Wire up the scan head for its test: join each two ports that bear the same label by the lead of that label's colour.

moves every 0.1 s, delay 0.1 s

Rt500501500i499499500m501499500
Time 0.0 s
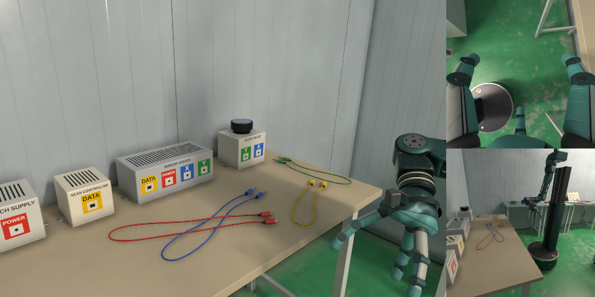C519 R573599370454584471487526596148t500416653i573542653m427542653e651548367

Rt500505500i493496501m507496501
Rt500524506i476486506m524486506
Rt500535507i476486505m524486505
Rt500535505i476486503m524486503
Rt500539498i476486500m524486500
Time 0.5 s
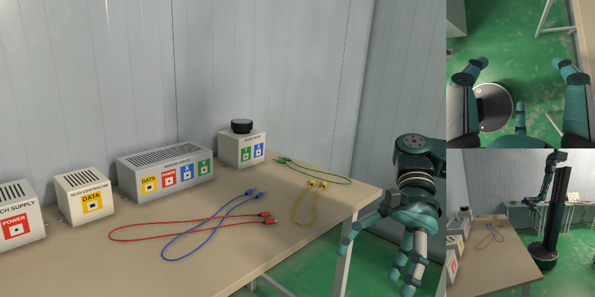C519 R573599370454584471487526596112t500436658i555532657m445532657e651548367

Rt500541490i477487498m523487498
Rt500540484i479488496m521488496
Rt500537478i485492495m515492495
Rt500532473
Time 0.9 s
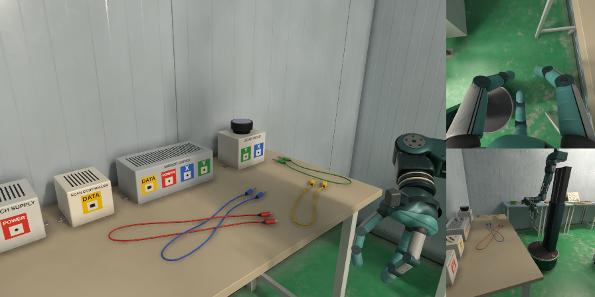C519 R573599370454584471487526596037t500486651i529517656m471517656e651548367

Rt500526476
Rt500520479
Rt500515483
Rt500508486
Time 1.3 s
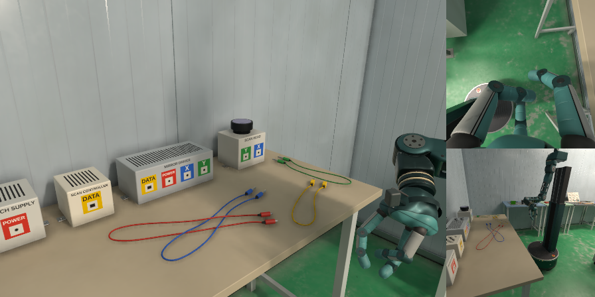C519 R573599370454584471487526596030t500522622i521512652m479512652e651548367

R505495505502502500500t500503490
R512488514505506499500
R520485524508510497500t500499495
R527486533511515495500
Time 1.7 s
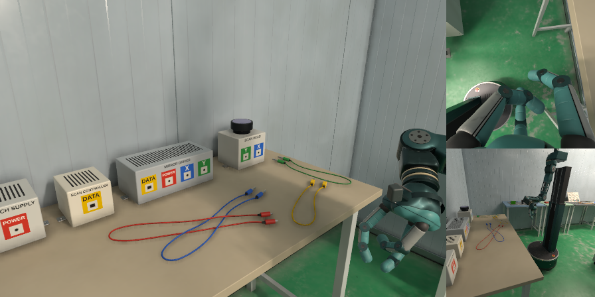C519 R576596374453586478493522597035t500529607i521512652m479512652e656549365

R531489539514518493500
R531492540515520491500
R530494540515521489500
R528495539514522488500
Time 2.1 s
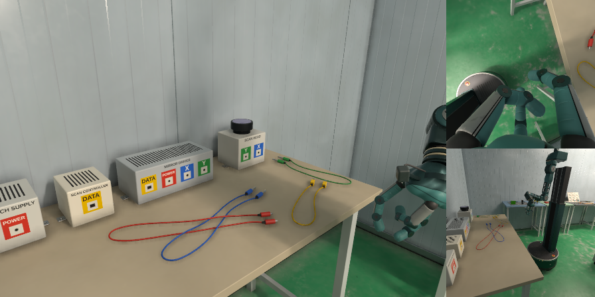C519 R588592390459591504518504598035t500529604i521512652m479512652e663550361

R527495539513522486500t500500501
R527496539512522485500
R527495540511522484500t500501502
R527495541509523483500
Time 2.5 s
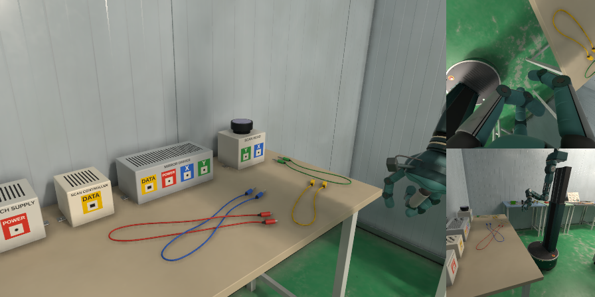C519 R600590408484593532547479586035t500529604i521512652m479512652e664550361

R527495542506522482500t500501502
R528495543504521482500
R529495544503519483500
R529495544502518485500
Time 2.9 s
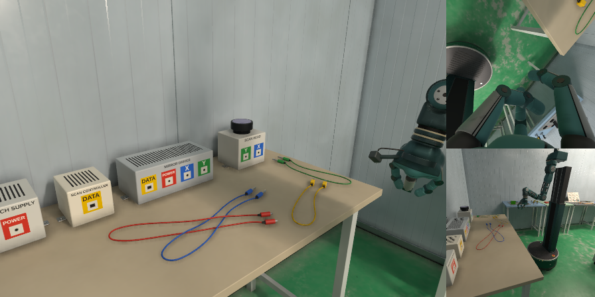C519 R614587427521589540563456564035t500530607i521512652m479512652e656549369

R525495538500514488500
R520495529500509492500
R512497517500505495500
R505499506
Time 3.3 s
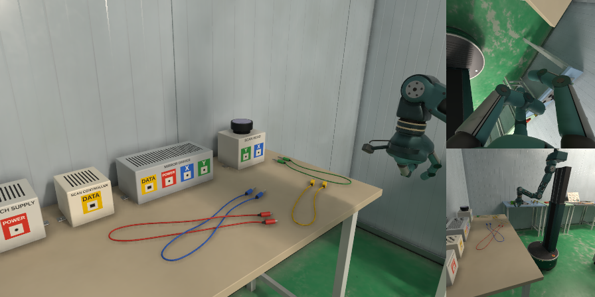C519 R625585443544583534566444549035t500530607i521512652m479512652e650545381

hold
hold
hold
hold
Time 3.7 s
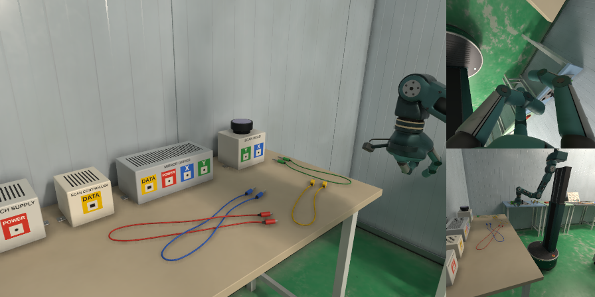C519 R627585445547582534566443548035t500530607i521512652m479512652e649544382

B501500500
B506500503
B514500507
B524500511
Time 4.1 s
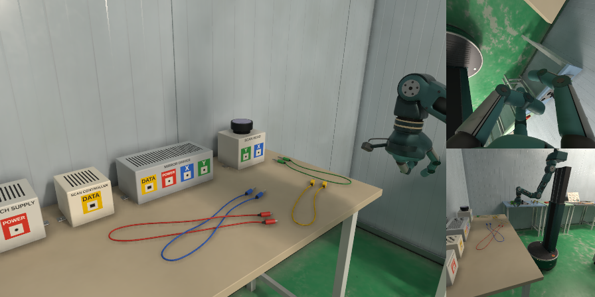C519 R625585446546582534566443549035t500530607i521512652m479512652e647544384

B534500515
B542501519
B549501523
R498500501 B556501525
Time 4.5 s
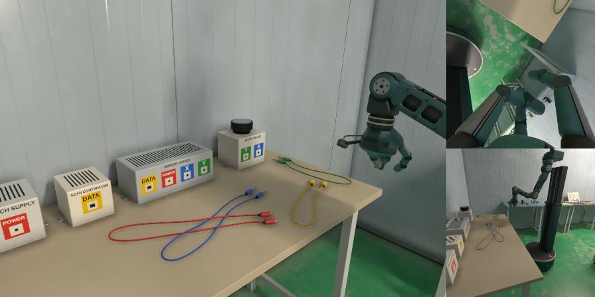C519 R609585454544582536563443552035t500530607i521512652m479512652e637544392

B561502527
B564502529
B567502529
R499501500 B568502529
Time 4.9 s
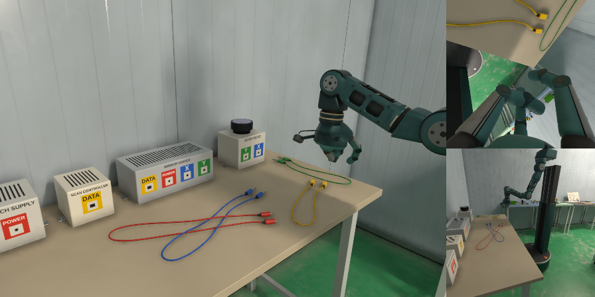C519 R581585468541582540559443557035t500530607i521512652m479512652e615544407

B568502530
B566502528
B562502527
B558501525
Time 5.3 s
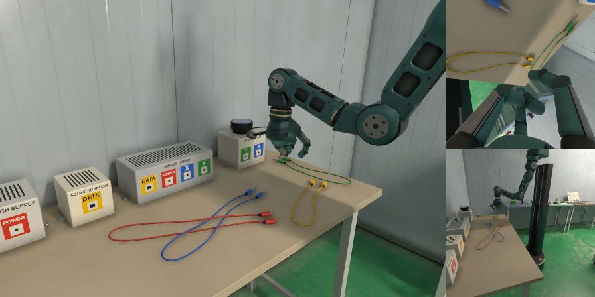C519 R549585479538582543553443562035t500530607i521512652m479512652e589544422

B552501522
B545501521
B537501518
B529501512
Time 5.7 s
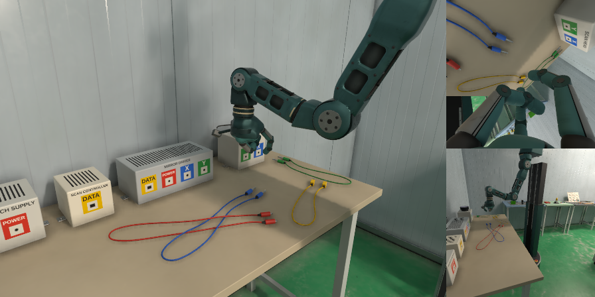C519 R525585486535582546549443566035t500530607i521512652m479512652e567544432

B520500507
B509500503
hold
R503498499
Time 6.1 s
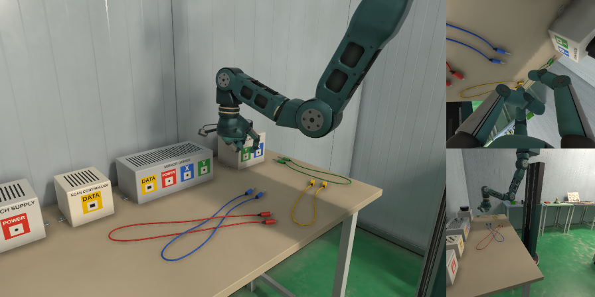C519 R517585488534582546547443567035t500530607i521512652m479512652e558544436

hold
hold
hold
hold
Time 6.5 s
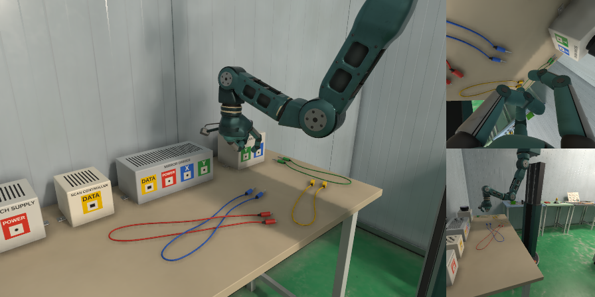C519 R517585488533582547548443567035t500530607i521512652m479512652e559544435

hold
hold
hold
hold
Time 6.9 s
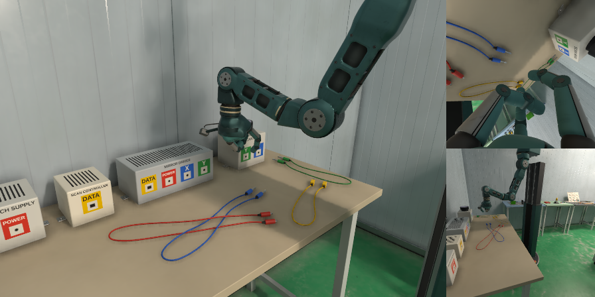C519 R518585488533582547547443567035t500530607i521512652m479512652e558544435

R499503500
R499509500e500508500
R500516500e500517500
R501522500e500522500
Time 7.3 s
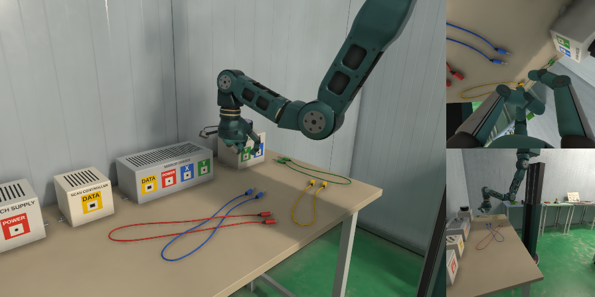C519 R517589488534582547547443567035t500530607i521512652m479512652e559548435

R500526500e501522499
R500524500e501521500
R500521500e500520500
R500519500e500520500
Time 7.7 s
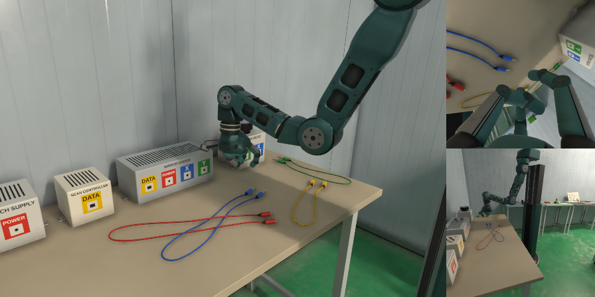C519 R517598488533582547547443567035t500530607i521512652m479512652e559555435

R500519500e500520500
R500519500e500520500
R500516500e499520501
R500509500e499515501
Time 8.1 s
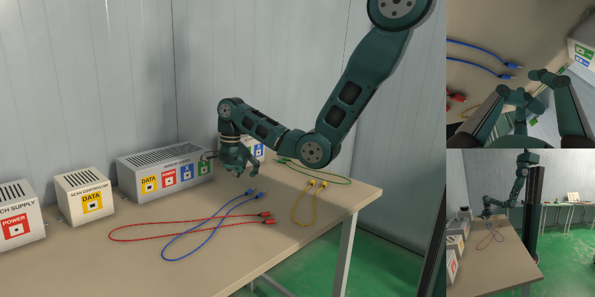C519 R517607488534582547547443567035t500530607i521512652m479512652e559564435

hold
hold
hold
hold
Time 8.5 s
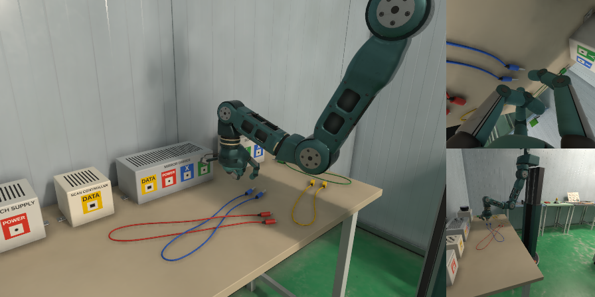C519 R517608488533582547547443567035t500530607i521512652m479512652e558567435

R501503500
R503513500
R504524500500501500500
R504528499
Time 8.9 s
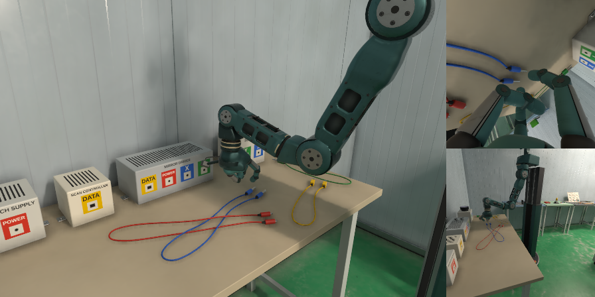C519 R518614488534582546548443567035t500530607i521512652m479512652e560568435

R502526500
R501519500
R501511500
hold
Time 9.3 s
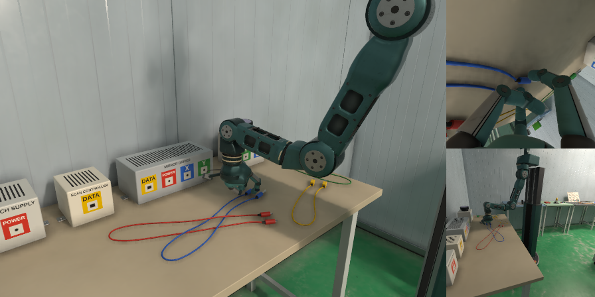C519 R519622488534582546548443566035t500530607i521512652m479512652e561569434

R500501500
hold
hold
Ri491495500m509495500
Ri482489491m518489491
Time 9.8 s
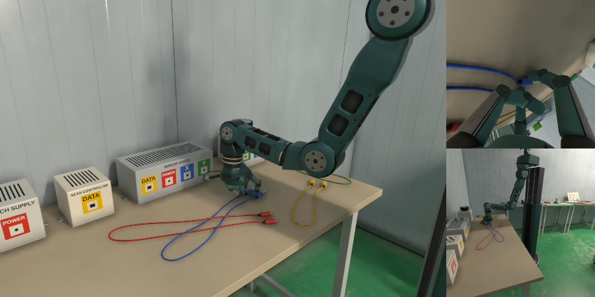C519 R519622488534582546548443566035t500530607i521512652m479512652e561569434

Ri480489489m520489489
Ri481489488m519489488
Ri481489487m519489487
Ri481489487
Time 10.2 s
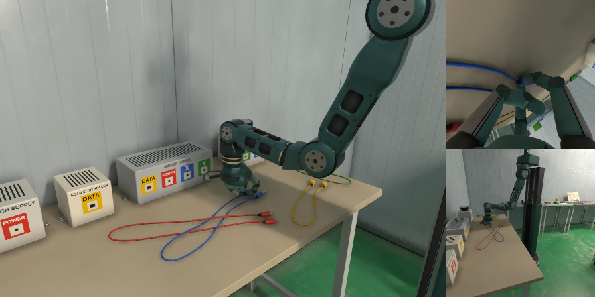C519 R519622488534582546548443566021t500530607i512507649m488507649e561569434

hold
hold
Rt500499499
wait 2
R500485500
R500469499501498500500
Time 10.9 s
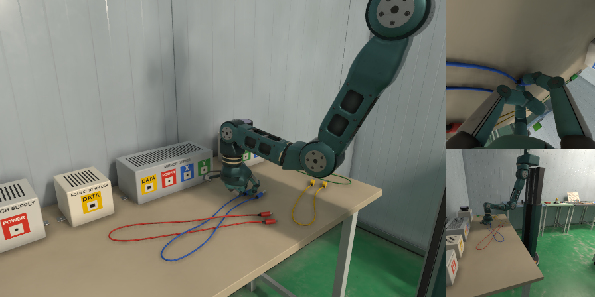C519 R519622488534582546548443566021t500529606i512507649m488507649e561569434

R499462499504488502500
R498462498508477504500
R493466497510473505500
R488473498511472504500
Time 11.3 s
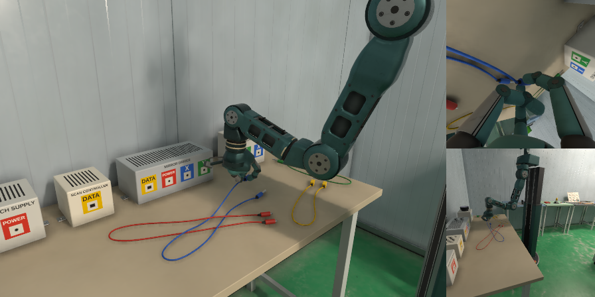C519 R518607488521580556538440571021t500529606i512507649m488507649e564570431

R482483500509470502500
R477490501507469500500
R474496502505470498500
R473500502503470496500
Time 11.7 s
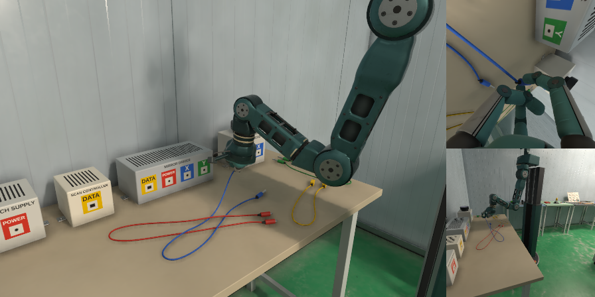C519 R510598487489572569508432572021t500529606i512507649m488507649e568571428

R472505502502469495500
R473510503500469494500
R476514503498473493500
R480517502496479493500
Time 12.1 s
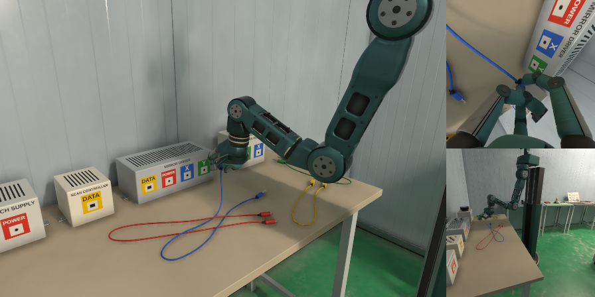C519 R497600488464571560470430565021t500529606i512507649m488507649e564570431

R485516501496487494500
R489513501496494495500
R494507500
R499502500499499499500
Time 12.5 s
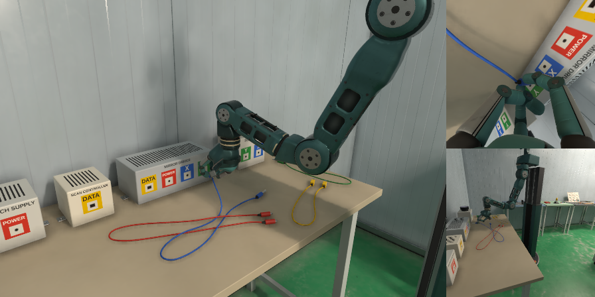C519 R489608488460579547450438560020t500529606i512507649m488507649e557567436

hold
hold
hold
hold
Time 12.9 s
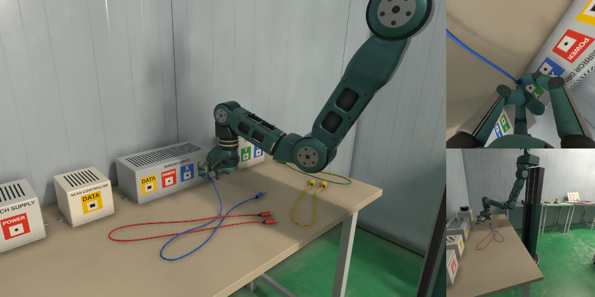C519 R489608488460579546449439560021t500529606i512507649m488507649e557567436

hold
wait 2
R494503497
R489506495499500499500
R486507495499500498500
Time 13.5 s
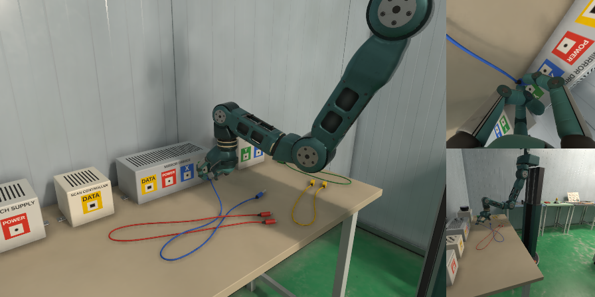C519 R488609487460579546449439561020t500529606i512507649m488507649e556567436

R484506497
R486505500500500499500
R490503503
R493501505
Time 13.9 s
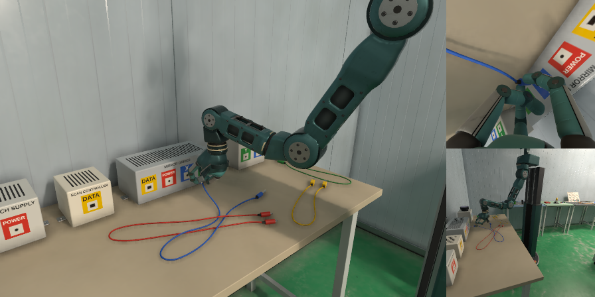C519 R482611487462580546448440561021t500529606i512507649m488507649e551564437

R494500506499500500500
R494500507
R494500507
R495499506
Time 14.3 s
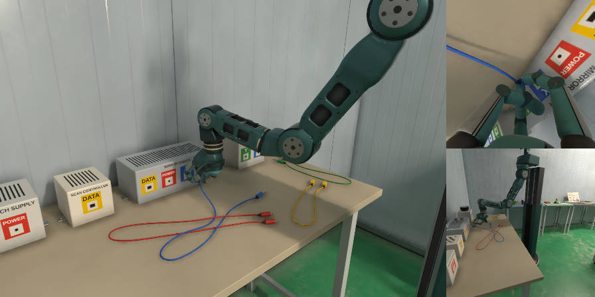C519 R479612489462581545448441561020t500529606i512507649m488507649e548562439

R496500505
R497500504
hold
hold
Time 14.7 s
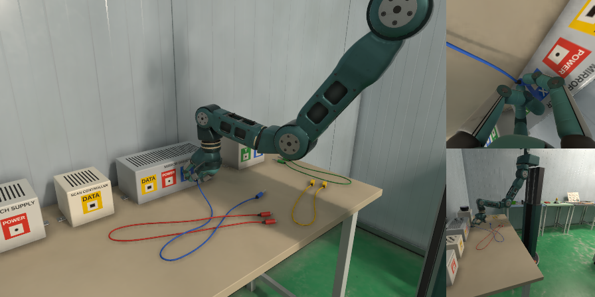C519 R477612491462581545448441561021t500529606i512507649m488507649e546560441

hold
R496500504
R493500508
R490499511
R489500513
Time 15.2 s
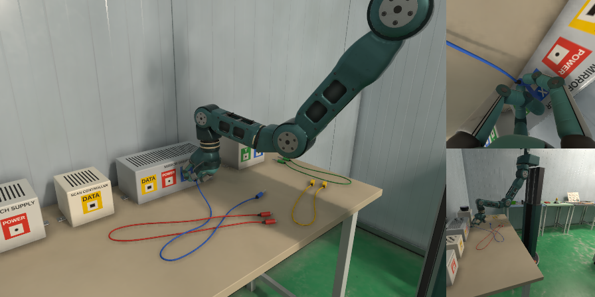C519 R476612493462581545448441562021t500529606i511507649m488507649e545559442

R488500514
R486499516
R488501513t500500498
R493500508t500500499
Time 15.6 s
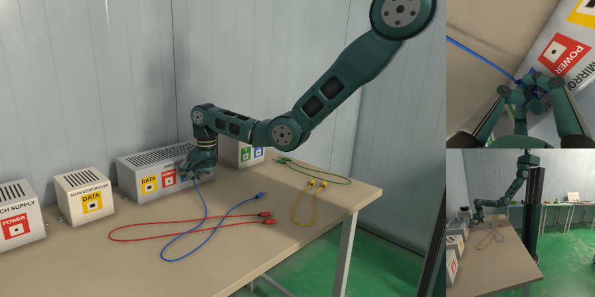C519 R474612496463582544447442562020t500529606i511506649m488507649e541555446

R497499503
R500499499
R501500498t500501501
hold
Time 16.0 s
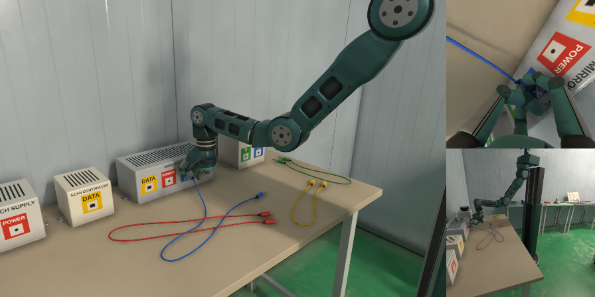C519 R474612496462581545448441562021t500529605i511507649m488507649e542557445

hold
hold
hold
Ri509505498m491505498
